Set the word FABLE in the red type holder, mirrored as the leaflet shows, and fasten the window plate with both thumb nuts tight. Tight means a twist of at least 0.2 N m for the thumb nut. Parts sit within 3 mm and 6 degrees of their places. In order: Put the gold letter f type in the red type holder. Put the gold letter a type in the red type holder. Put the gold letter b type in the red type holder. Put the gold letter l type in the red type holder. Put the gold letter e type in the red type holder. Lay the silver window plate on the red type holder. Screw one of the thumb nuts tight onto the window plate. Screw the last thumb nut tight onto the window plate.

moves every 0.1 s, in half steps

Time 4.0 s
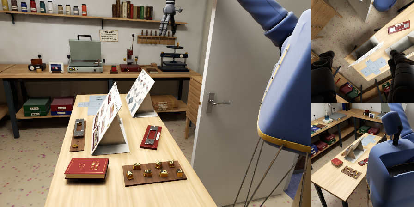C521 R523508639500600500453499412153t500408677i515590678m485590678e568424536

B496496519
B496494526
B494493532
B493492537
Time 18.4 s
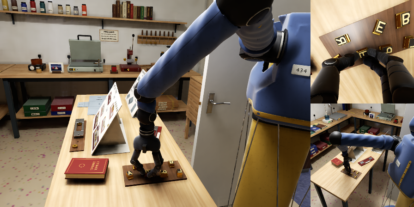C521 R498646434505600499598495482016t500481676i515524678m485513676e550481383

R504470504499496501500i500487496
R506442523494480506500t500509497
R507422541489464511500
R507436552484456516500e484484516
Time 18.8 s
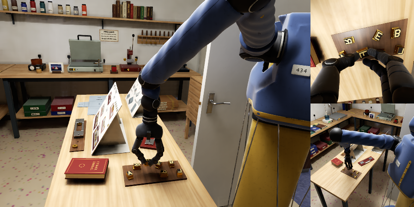C521 R498633440499600493600501501015t500481676i515524679m485512675e552474385

R508464557480454520500
R506480557479454521500
R504484555482456524500
R507488552486456525500
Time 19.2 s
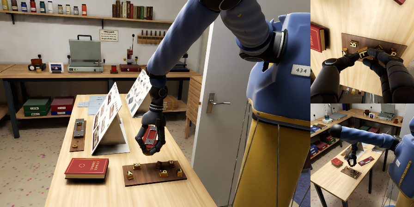C521 R499629452487596477592521534014t500481676i515524679m485512675e539473394

R508488548489456525500
R508488548490456524500
R508492551493454524500
R507494555500448525500
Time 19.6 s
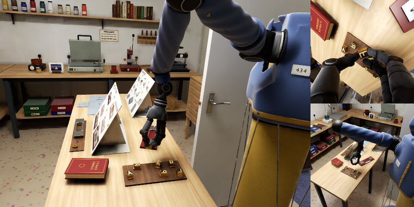C521 R500628461479592467573537557014t500481676i515524679m485512675e520474411

R507494555506446528500
R507492555508444528500e436512578
R507492558513440527500e441496588
R506494562517436528500e448494583
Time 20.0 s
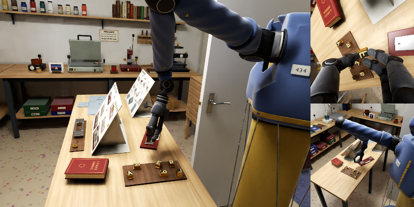C521 R500627475475590463527543586014t500481676i515524679m485512675e506475429

R507496569524430527500e466510551
R507498578534422525500e486522511
R508498582544416518500
R508500585551414508500t500508497i500485495
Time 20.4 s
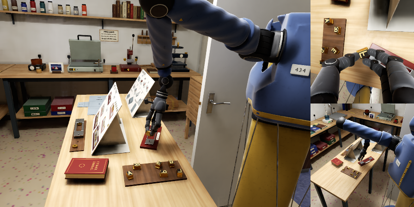C521 R501627491478593472472521594014t500481676i515524679m485512675e502478433

R506504585551418500500
R504510586549424493500
R504518578541436490500
R503524559528452492500
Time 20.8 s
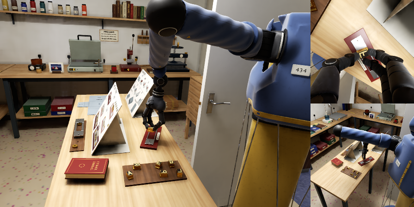C521 R503631511490600498422494562014t500481676i515524679m485512675e508491419

R504524541517470494500
R504518521508484497500
R503510506503492500500
R503502500501496501500
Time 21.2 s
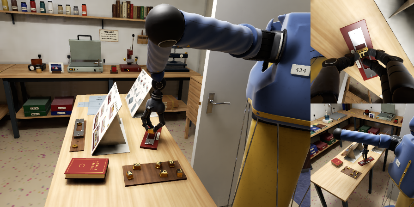C521 R503635515492600502415492552014t500481676i515524679m485512675e508499417

R504498501
R504498501
hold
R501498501
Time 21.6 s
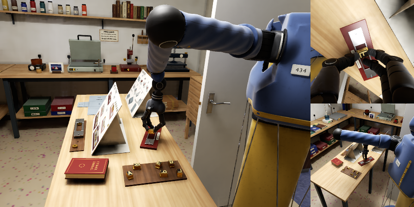C521 R503636515492600503415492551014t500481676i515524679m485512675e508499416

hold
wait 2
R504498501
R504504501
R503508500500500497500
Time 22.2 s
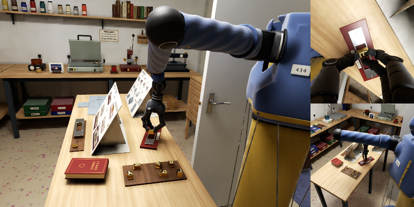C521 R503637515492600503415492551014t500481676i515524679m485512675e508500416

R504508499
R504506499500500497500
R504506499499500496500
R503508500499500493500
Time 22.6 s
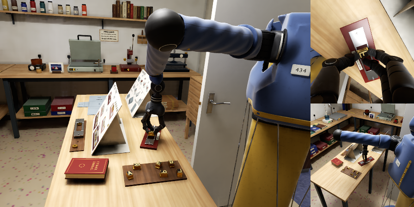C521 R503639514495600503414494551014t500481676i515524679m485512675e508502416

R500508503499500490500
R499506501497502489500
R499506499497502489500e490502513
R499506499499500490500
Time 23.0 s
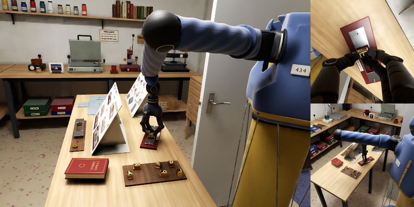C521 R503642514504600501415503552014t500481676i515524679m485512675e506503418

R499506499
R503506500
R501504499
R497502500500500503500
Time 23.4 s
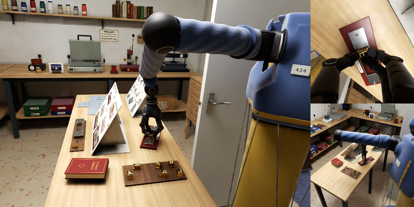C521 R502643513506600501415504552014t500481676i515524679m485512675e506504419

R499500501501500507500
R506502500501500516500
R508502497503500520500
R508500497501500516500
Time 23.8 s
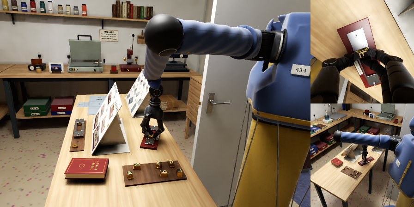C521 R503644513495600503415494552015t500480676i515523678m485512675e508505416

R508496500500500508500
hold
R503498503501500501500
hold
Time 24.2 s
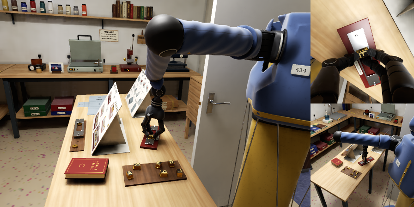C521 R503644513492600503415492552015t500480676i515523678m485512675e508506416

hold
Rt500505499i500492498
R503496500t500501500i500499500
Rt500498500i500501500m500501500
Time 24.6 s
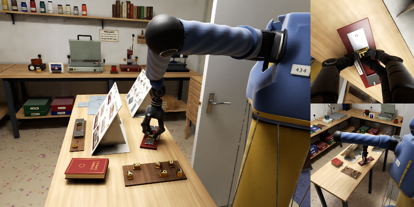C521 R503644513492600503415492552016t500480676i515524679m485512675e508506416

R503494500t500497499i500502499m500503500
R504484501t500496499i500503499m500505500
R503470497499500501500t500495500i500504499m500509501
R497446480496500504500i500502500m500510502e510450496
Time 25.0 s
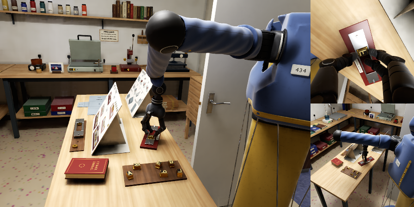C521 R503640512492600502415491552026t500475676i515528678m485518676e509503415

R492428460490502510500t500497501i500499500m500509502
R483436429477504520500t500498501i500499500m500506502
R476458405466504528500
R470478394463506531500m500502501
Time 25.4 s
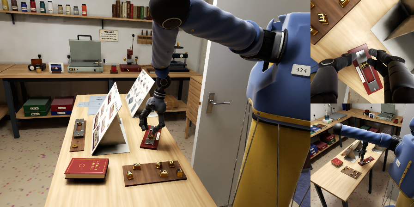C521 R498628494475596485418488557031t500473677i515527678m485525678e510486418

R469492390465506527500e482460541
R469498384475508517500
R469500384487508504500e565486426
R476500394497508494500e589482405
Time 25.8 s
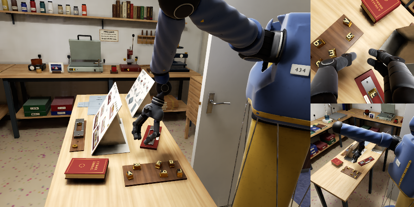C521 R490628469466590473423490563032t500472677i515527678m485526678e517478412

R479500411504508490500e595488408
R476502422510506487500
R475506424516506482500
R475508421521508476500
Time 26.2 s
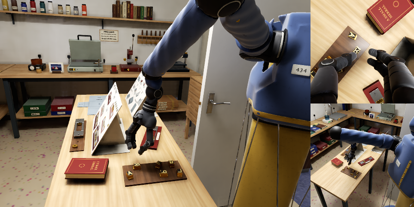C521 R485629453475595481425494566032t500472677i515527678m485526678e539477392

R475510418525508475500e589522434
R473516414528506475500e562526455
R477524424524504479500e534532472
R483528443516504487500
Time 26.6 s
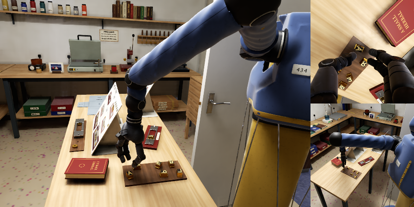C521 R479635434495600501427495568032t500472677i515527678m485526678e554481382

R492526466507504493500
R499518484
R503510497
hold
